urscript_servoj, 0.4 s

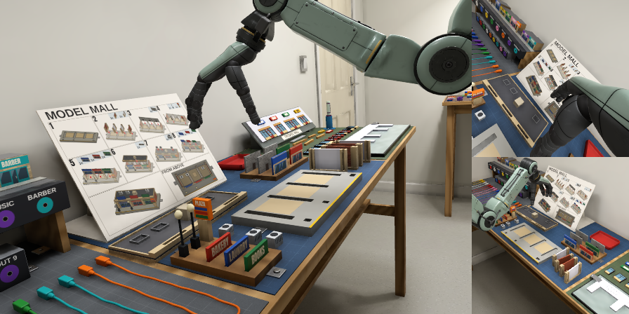R joints 11 26 98 6 -88 -9, 707 -76 203, 0 0 -100, 100 0 0, 115, tips 19 -13 148, 27 125 149, 5 126 150, -16 126 145. Torso joints 756. Base. Camera 509 663 281, 23 -95 -21, -97 -21 -10
servoj([0.1854, 0.4539, 1.7126, 0.1113, -1.5296, -0.1531])
rq_move(0)
set_thumb([0.019, -0.013, 0.148])
set_index([0.027, 0.125, 0.149])
set_middle([0.005, 0.126, 0.150])
set_ring([-0.016, 0.126, 0.145])
set_torso([0.756])
set_base([0.000, 0.000, 0.0000])

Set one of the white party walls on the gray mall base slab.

servoj([0.1848, 0.4560, 1.7066, 0.1107, -1.5264, -0.1531])
set_base([-0.023, 0.000, -0.0144])
